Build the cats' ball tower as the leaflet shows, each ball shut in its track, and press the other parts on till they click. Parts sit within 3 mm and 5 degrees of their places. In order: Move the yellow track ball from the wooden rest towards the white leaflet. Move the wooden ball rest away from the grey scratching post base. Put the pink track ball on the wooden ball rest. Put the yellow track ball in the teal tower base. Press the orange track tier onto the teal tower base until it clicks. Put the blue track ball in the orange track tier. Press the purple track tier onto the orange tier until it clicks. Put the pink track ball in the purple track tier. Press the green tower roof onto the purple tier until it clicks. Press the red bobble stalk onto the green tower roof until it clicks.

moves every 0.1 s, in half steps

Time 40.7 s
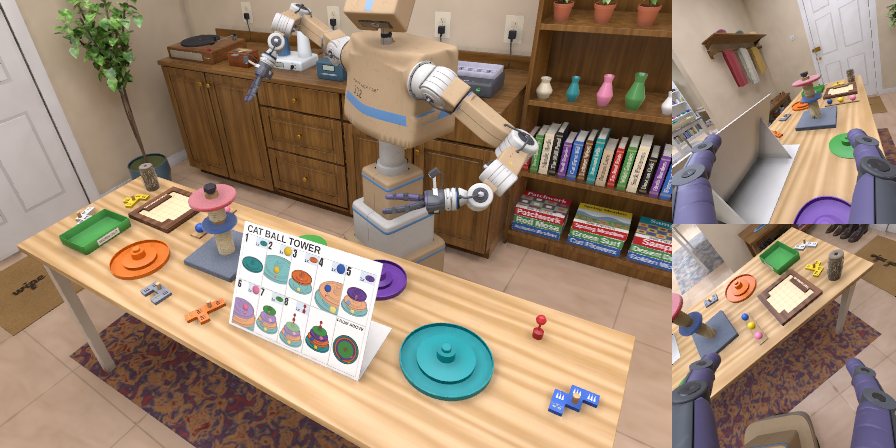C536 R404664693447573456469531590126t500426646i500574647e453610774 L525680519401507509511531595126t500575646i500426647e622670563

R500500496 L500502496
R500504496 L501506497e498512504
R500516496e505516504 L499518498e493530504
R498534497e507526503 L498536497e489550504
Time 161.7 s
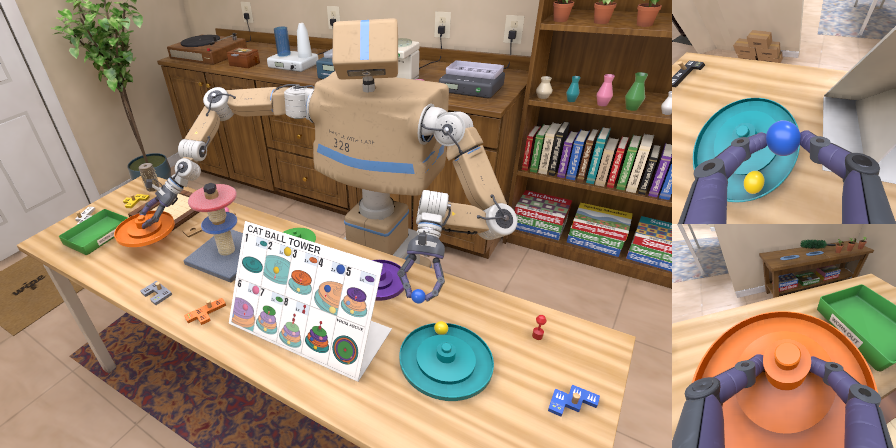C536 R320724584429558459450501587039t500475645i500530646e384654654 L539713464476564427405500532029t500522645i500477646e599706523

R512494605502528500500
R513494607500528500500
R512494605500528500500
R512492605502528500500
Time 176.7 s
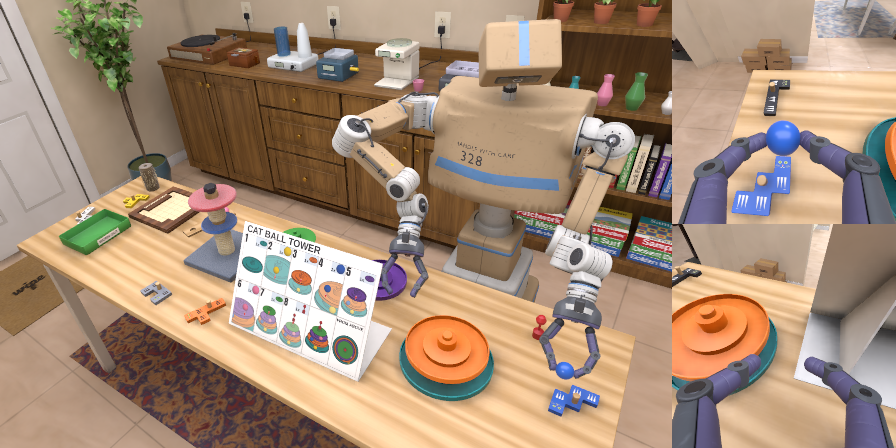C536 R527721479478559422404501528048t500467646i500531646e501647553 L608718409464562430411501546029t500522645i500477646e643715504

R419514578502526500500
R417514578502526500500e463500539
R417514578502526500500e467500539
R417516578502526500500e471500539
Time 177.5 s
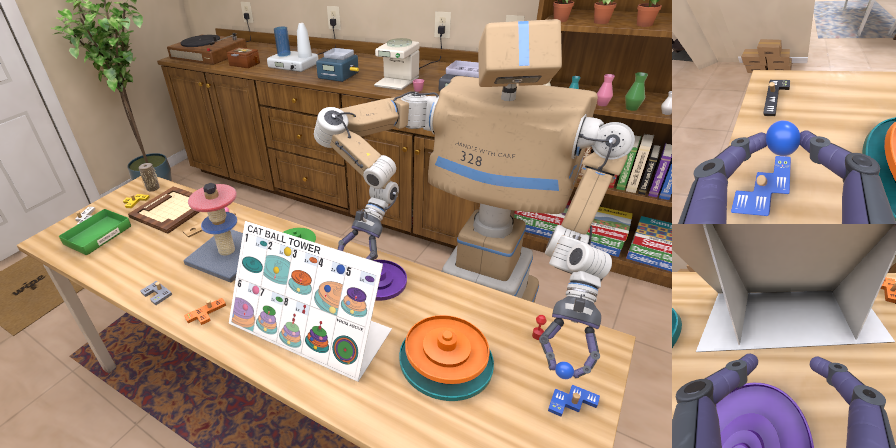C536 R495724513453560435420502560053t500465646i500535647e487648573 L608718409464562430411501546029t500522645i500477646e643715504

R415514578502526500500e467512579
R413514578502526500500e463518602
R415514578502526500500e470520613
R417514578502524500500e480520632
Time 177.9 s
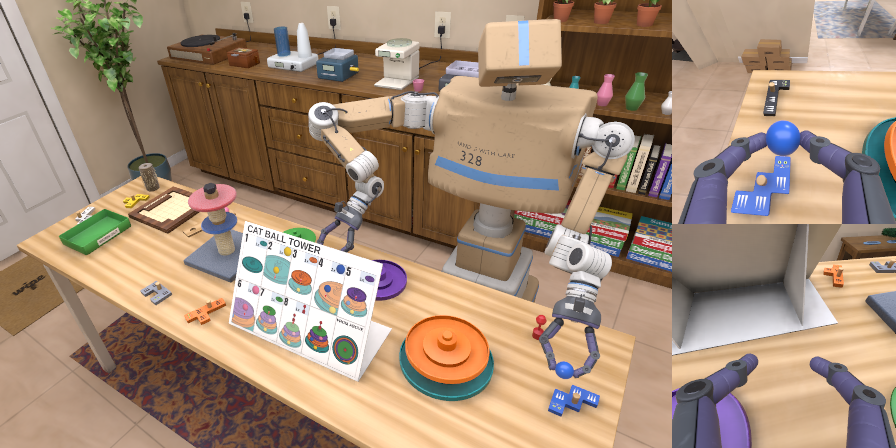C536 R478726530442561446432501574053t500465646i500535647e480651592 L608718409464562430411501546029t500522645i500477646e643715504

R417514578502524500500e491520641
R419514578502524500500e503524638
R421510578500526500500
R423508577500524500500
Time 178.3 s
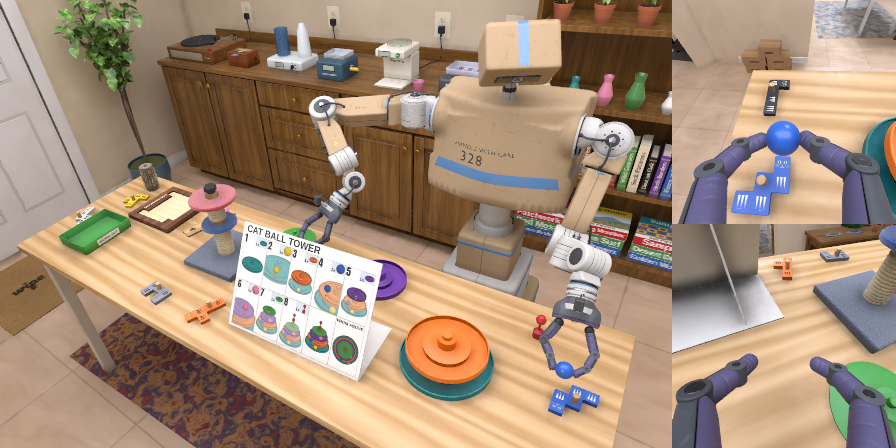C536 R461728547434562458447501585053t500465646i500535647e480656618 L608718410464562430411501546029t500522645i500477646e643715504

R425506575500524500500
R423508575500524498500
R424508573500524498500
R423508575502524500500
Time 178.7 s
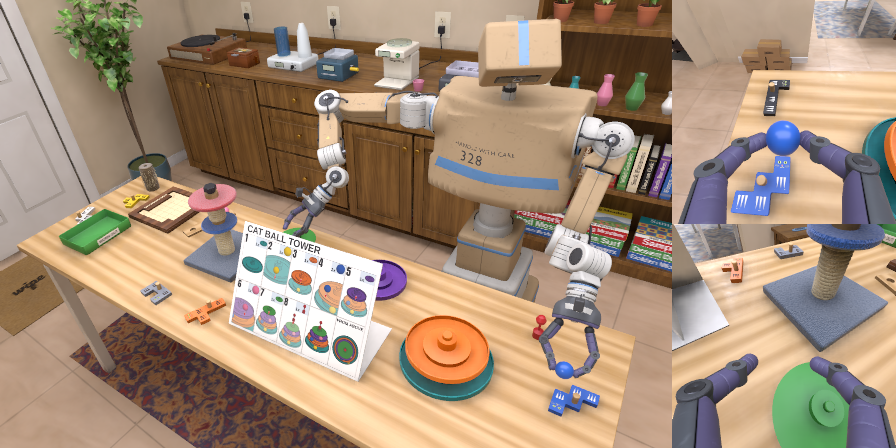C536 R445730564428563470462501592053t500465646i500535647e484656633 L608718410464562430411501546029t500522645i500477646e643715504

R426508571502524500500
R441508556502520500500
R459506538500514500500
R480502518
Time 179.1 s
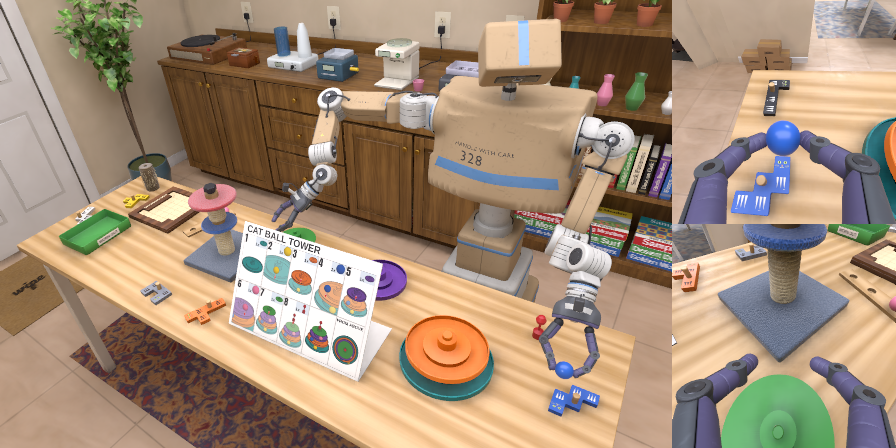C536 R434731575425563479473501596053t500465646i500535647e487657639 L608718410464562430411501546029t500522645i500477646e643715504

hold
hold
hold
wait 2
R502500496 L501508494
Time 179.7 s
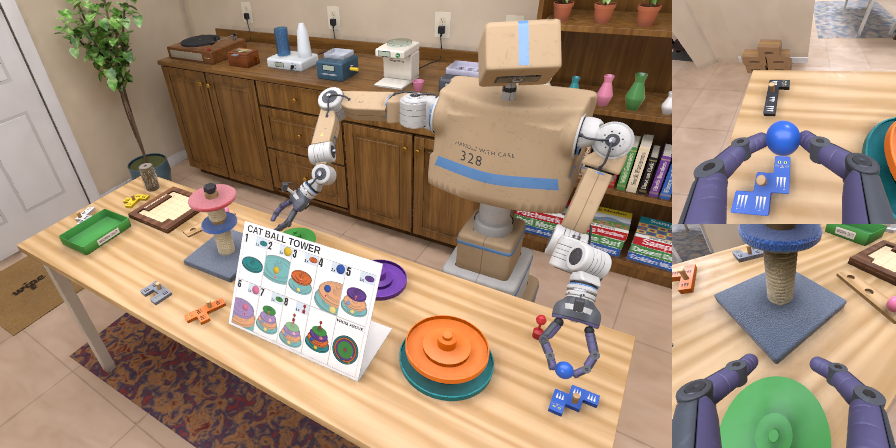C536 R434731576425563479474501596053t500465646i500535647e487657639 L608718409464562430411501546029t500522645i500477646e643715504

R503500494 L501510492
R501500494
L500506496
hold
hold
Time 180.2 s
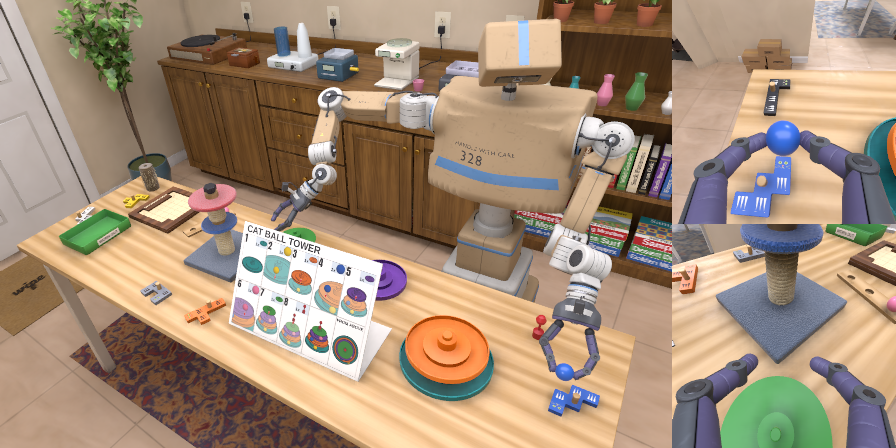C536 R434730575425563479474501596053t500465646i500535647e487657639 L608718409464562430411501546029t500522645i500477646e643715505

hold
B498494500
B496486500
B494476500
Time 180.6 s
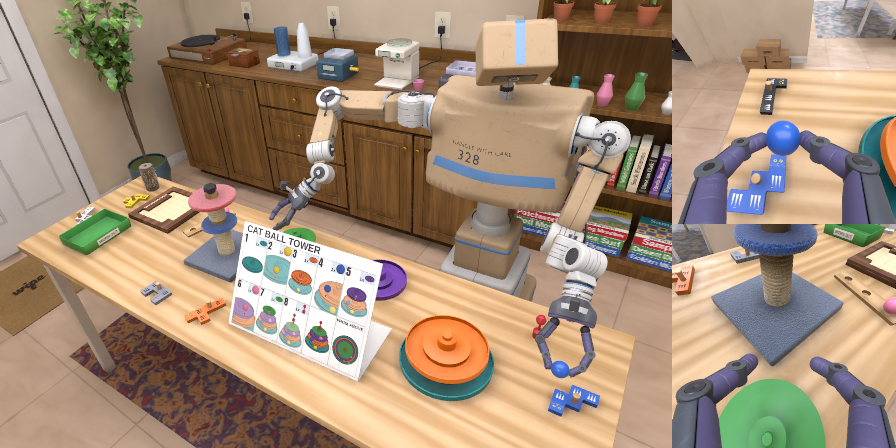C536 R432730578425563479474501596053t500465646i500535647e485657641 L606718412464562430411500546029t500522645i500477646e641715507

B492467499
B489459499
B487452499
B486449499
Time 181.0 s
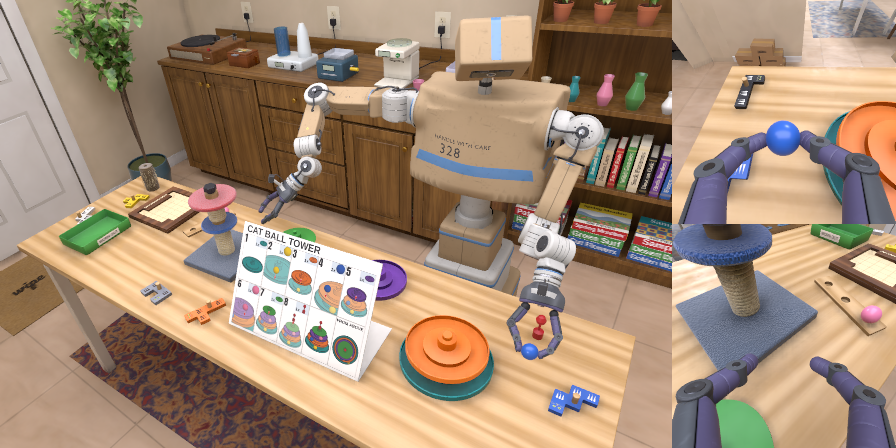C536 R419730592425563479474501597053t500465646i500535647e474657653 L593718425464562430411500546029t500522645i500477646e629715519

L500504496502500500500 B485444499
L498504496 B485442499
B485442499
B485442499
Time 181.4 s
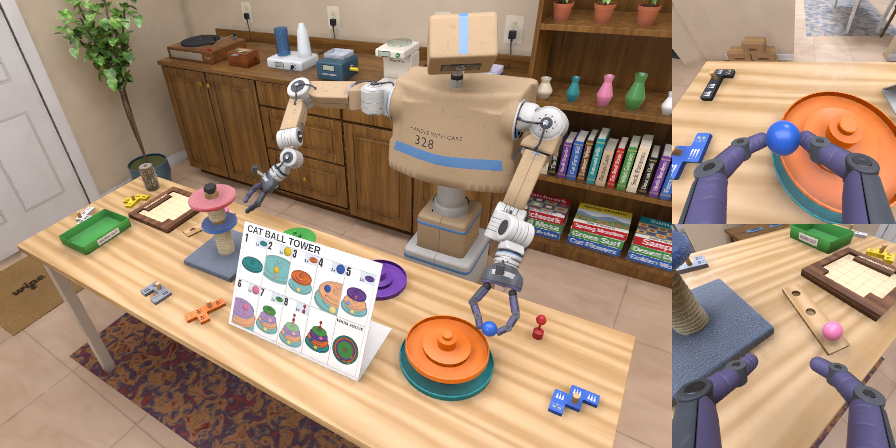C536 R402730610425563479474501597053t500465646i500535647e457657671 L575718443464562431412500547029t500522645i500477646e612714536

B486446499
B487451499
B490458499
B492465500
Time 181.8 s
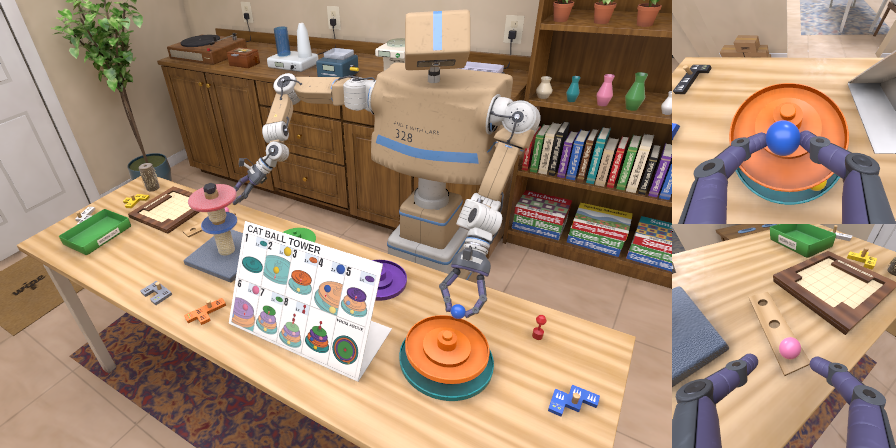C536 R389731625425563480474500597053t500465646i500535647e444657688 L561719457463562431412500547029t500522645i500477646e598715552

B494473500
B496482500
hold
hold
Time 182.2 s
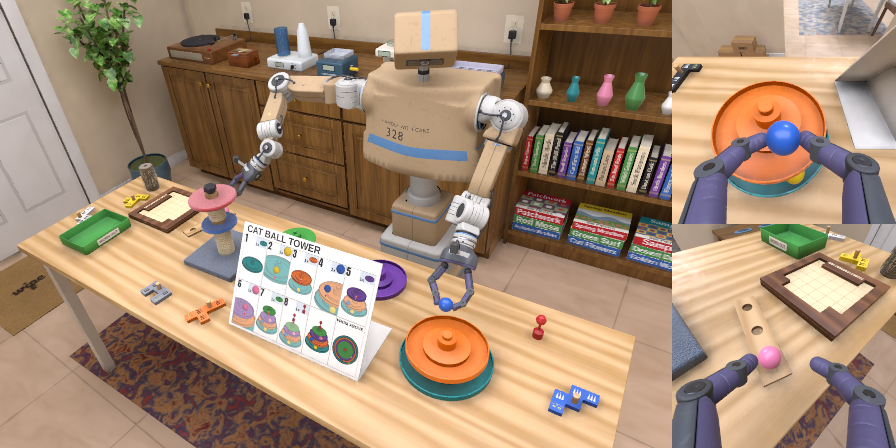C536 R384731630425563480474501597053t500465646i500535647e438657695 L556719462463562431412500547029t500522645i500477646e593715558

hold
hold
hold
hold
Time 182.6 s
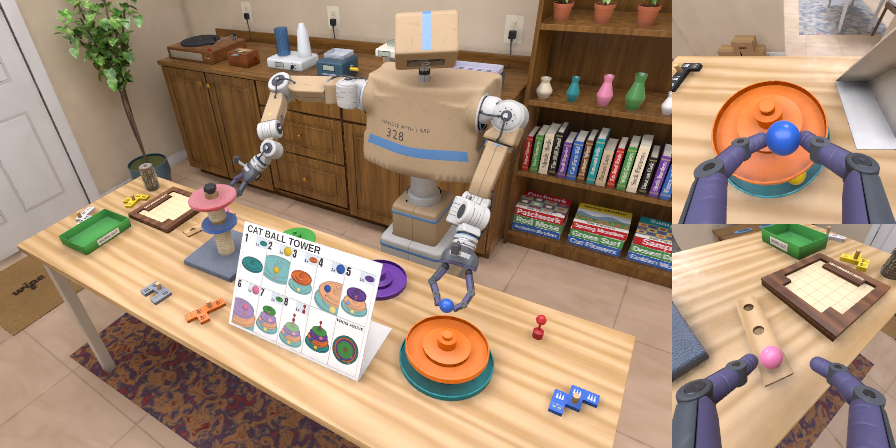C536 R384731629425563480474500597053t500465646i500535647e438657695 L556719462463562431412500547029t500522645i500477646e593715558

Le508502497
Le523508494
Le533510493
Le535508490
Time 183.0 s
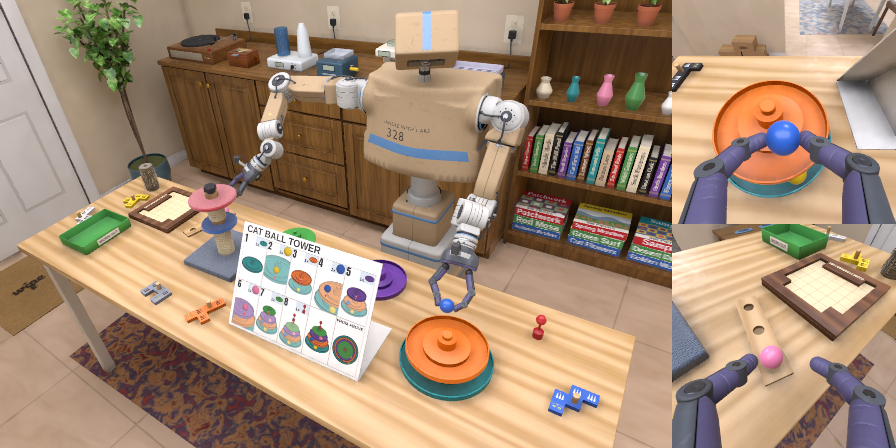C536 R384731629425563480474501597053t500465646i500535647e439657695 L556719462464562431411500547029t500522645i500477646e597716557

Le533506491
L504500502e527506493
L512508503e511506507
L522520502e496508522
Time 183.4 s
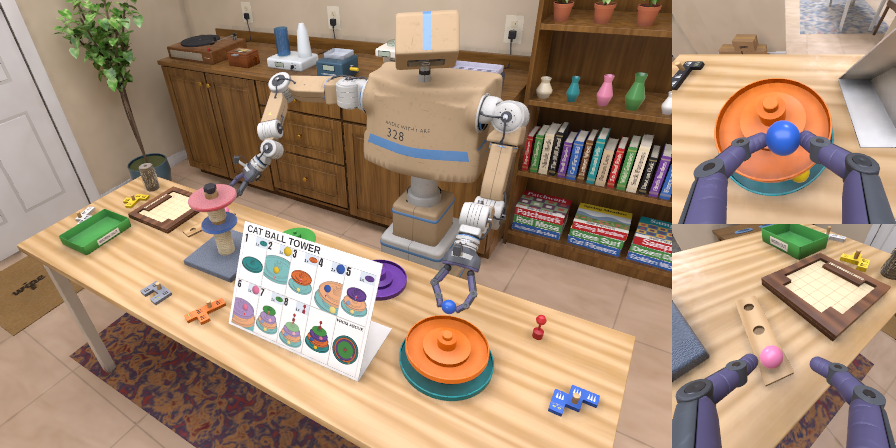C536 R384731629425563480474500597053t500465646i500535647e439657695 L558721461464562431412500547029t500522645i500477646e604718555

L530538503
L532554503
L522550502
L510540501
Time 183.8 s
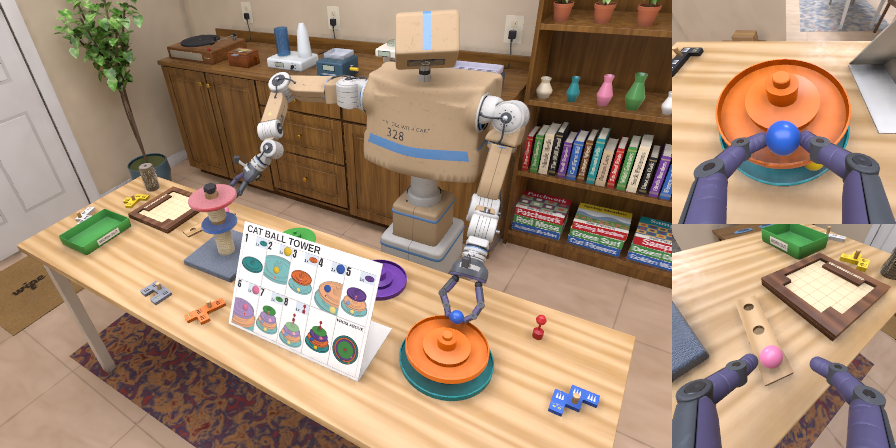C536 R384731629425563480474500597053t500465646i500535647e439656695 L563731461463562431412500547029t500522645i500477646e602720562

L502526502
L500518502t500479491i500530488
L500506502t500494498i500510498
Lt500501500i500499500
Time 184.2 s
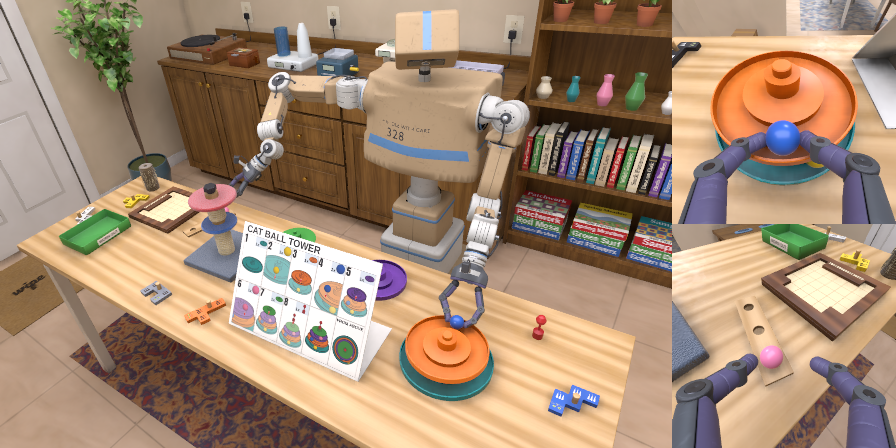C536 R384731629425563480474500597053t500465646i500535647e439656695 L563734461463562431412500547031t500523645i500476647e602720563

Lt500503500i500497500
Lt500505500i500496499
Lt500510501i500492500
Li500493500
